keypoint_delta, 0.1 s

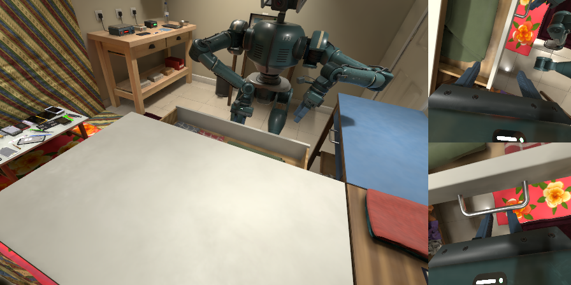R 170 604 898, -14 93 -34, -92 0 39, 30. L 393 432 759, -35 93 -5, 33 17 93, 80. Base. Camera 1275, 4 62 78, 100 -7 0

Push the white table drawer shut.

R491501478492496493500497489 L500500500500500499500501499 B500500500
